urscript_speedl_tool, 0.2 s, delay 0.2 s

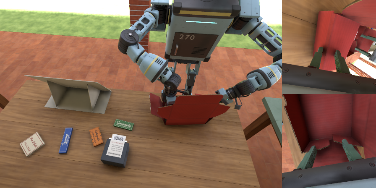R 158 777 517, 0 100 -1, 14 -1 -99, 69. L 412 774 527, -70 71 -2, -71 -70 -2, 33. Base. Camera 867, 0 79 62, 100 0 0

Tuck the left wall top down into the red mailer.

speedl(in_tool([0.000, 0.000, 0.000, 0.00, 0.00, 0.00]), a=5) # right
rq_move(91) # right
speedl(in_tool([-0.004, 0.007, 0.023, 0.65, 0.00, 0.00]), a=5) # left
rq_move(198) # left
set_base([0.000, 0.000, 0.00])
